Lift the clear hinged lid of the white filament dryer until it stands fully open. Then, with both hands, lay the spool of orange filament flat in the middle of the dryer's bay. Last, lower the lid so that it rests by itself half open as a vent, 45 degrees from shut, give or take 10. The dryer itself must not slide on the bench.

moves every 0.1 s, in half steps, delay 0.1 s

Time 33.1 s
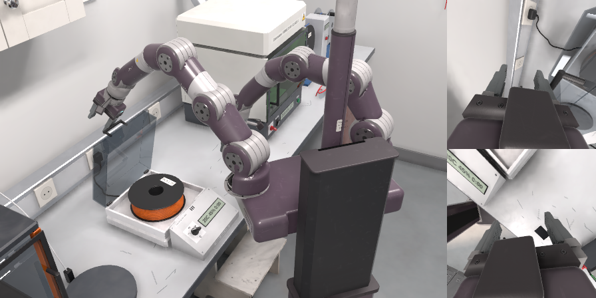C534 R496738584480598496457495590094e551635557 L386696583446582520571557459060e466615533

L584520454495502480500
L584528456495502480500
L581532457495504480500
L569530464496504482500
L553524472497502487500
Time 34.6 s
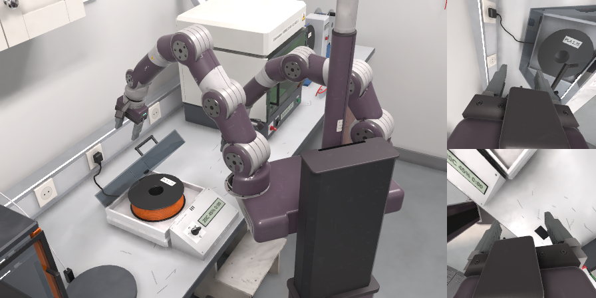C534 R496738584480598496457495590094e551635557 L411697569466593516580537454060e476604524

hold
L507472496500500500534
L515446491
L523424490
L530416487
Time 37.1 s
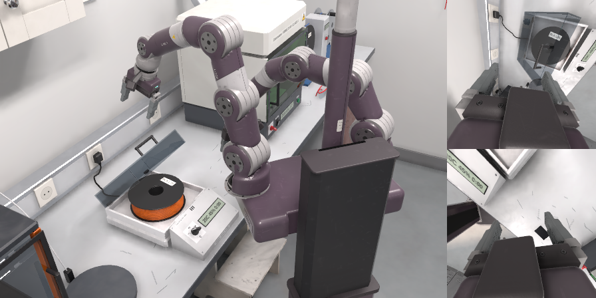C534 R496738584480598496457495590094e551635557 L425670562466593516580537454094e495595511

hold
hold
hold
hold
hold
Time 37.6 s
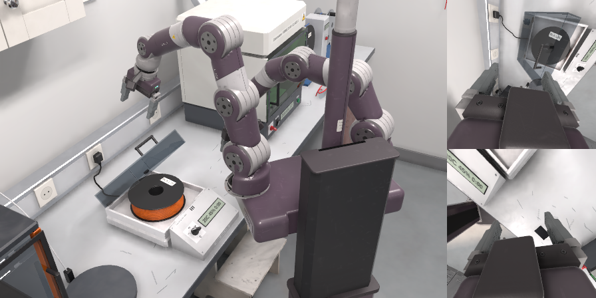C534 R496738584480598496457495590094e551635557 L424670562466593516580537454094e495595511

done
